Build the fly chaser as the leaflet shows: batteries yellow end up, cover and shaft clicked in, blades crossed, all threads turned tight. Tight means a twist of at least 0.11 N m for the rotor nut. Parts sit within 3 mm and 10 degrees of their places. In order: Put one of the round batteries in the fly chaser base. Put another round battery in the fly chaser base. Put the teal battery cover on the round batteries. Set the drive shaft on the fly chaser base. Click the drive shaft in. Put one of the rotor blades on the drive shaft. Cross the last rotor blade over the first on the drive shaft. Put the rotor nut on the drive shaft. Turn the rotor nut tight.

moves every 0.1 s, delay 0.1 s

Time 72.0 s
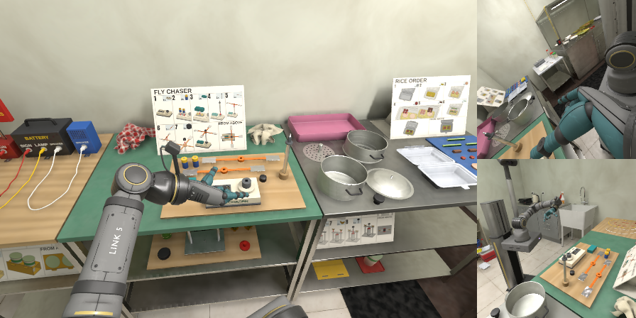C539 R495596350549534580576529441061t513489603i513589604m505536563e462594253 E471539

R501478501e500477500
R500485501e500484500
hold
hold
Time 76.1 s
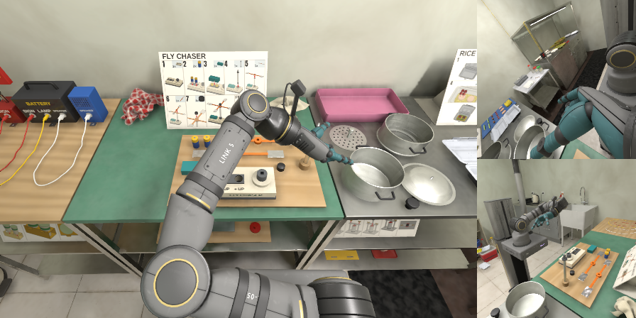C551 R556595340580536548540529413061t513489603i513589604m505536563e480592270 E501550

R494494519495480508500
R492492524494475509500
R489490529494470511500e515463480
R485488532494465511500e521457478
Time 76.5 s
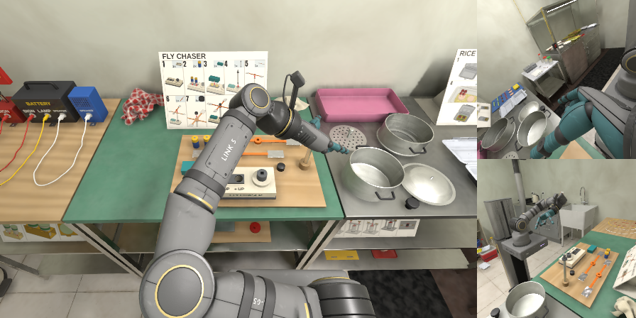C551 R553593348562546563558528423061t513489603i513589604m505536563e482584266 E501550

R482488535494460511500e528452476
R478487538494456510500
R475486540495453510500
R472486542497451508500
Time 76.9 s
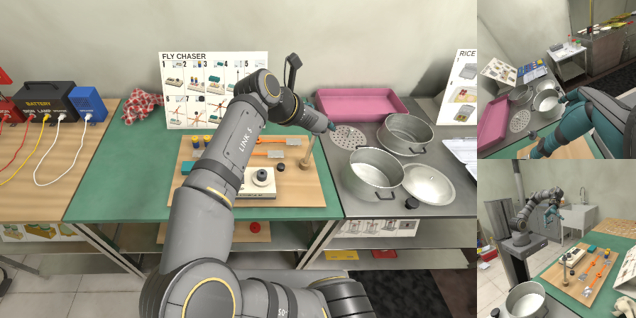C551 R545589360522557579583532454061t513489603i513589604m505536563e492568259 E501550

R470487542499449507500
R469488542502449505500
R468491541505450504500
R468496541508452502500
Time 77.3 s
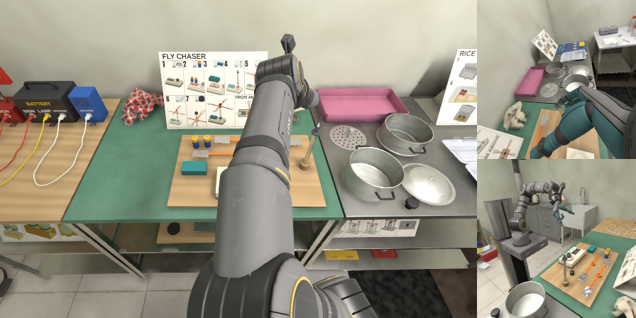C551 R533585374472557577592538505061t513489603i513589604m505536563e510554257 E501550

R468502540510454501500
R468509539512457500500
R468516537513461499500
R468525535514466499500
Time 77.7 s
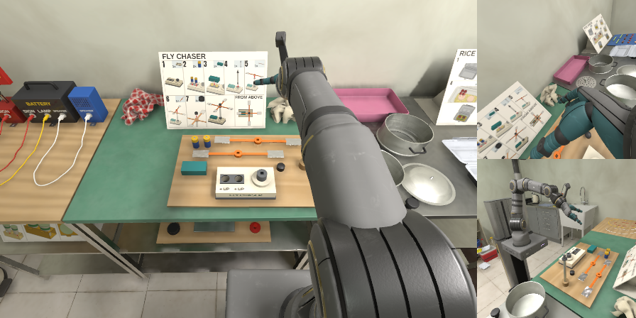C551 R521587386438549561578534552061t513489603i513589604m505536563e533547264 E501550

R467533533514470498500e558506548
R466540530514474497500
R465547526513478495500
R466552521512482494500
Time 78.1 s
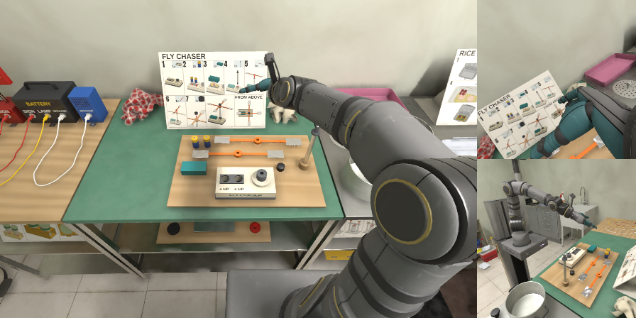C551 R509598395422544545558522578061t513489603i513589604m505536563e550550280 E501550

R466555516510485494500e525528551
R467556511509487494500e519530547
R468555506507490493500e513530543
R471551502506491493500
